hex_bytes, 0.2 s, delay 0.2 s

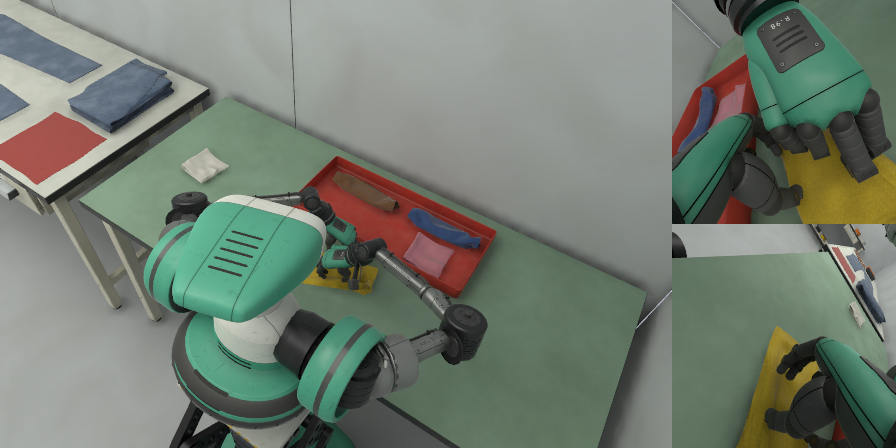R 27 1239 869, 5 99 15, -95 0 32, 44, tips 15 17 125, 23 76 125, 6 77 125, -10 40 66, -22 39 60. L 49 1238 945, -1 100 -5, -95 1 32, 44, tips 15 -17 124, 24 -77 125, 7 -76 125, -10 -40 66, -21 -39 60. Base. Camera 1274, 2 76 65, 100 -3 0

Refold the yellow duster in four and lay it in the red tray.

80F8068538008008008AB8008008008008008008008008008008008008008008007FD7FF85F80080080089E800800800800800800800800800800800800800800800800800800
